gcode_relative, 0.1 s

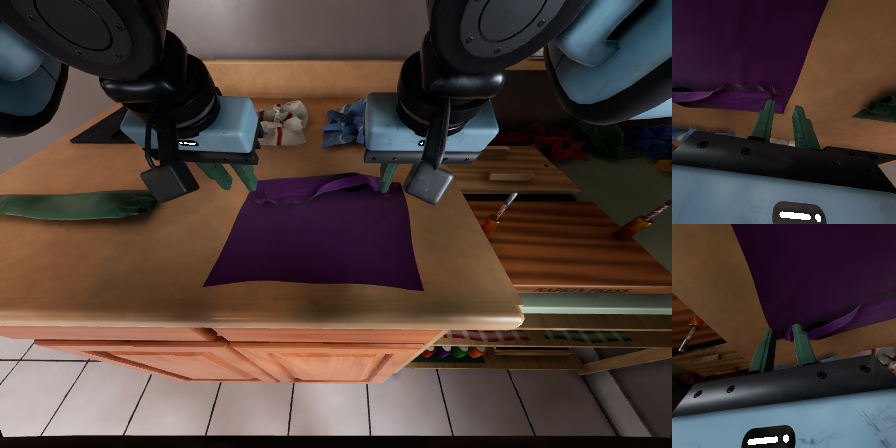R 484 -86 965, 35 -1 -94, 2 100 0, 25. L 493 141 960, 36 2 -93, 4 100 3, 26. Base. Head 0 49. Camera 235 0 1159, 66 0 -75, 0 -100 0

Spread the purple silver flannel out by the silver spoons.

T1 G91 G1 X-0.4 Y0.0 Z2.4 A0.0 B2.9 C0.0 S28.3
T2 G91 G1 X-0.2 Y-0.1 Z2.2 A0.0 B2.8 C0.0 S27.7
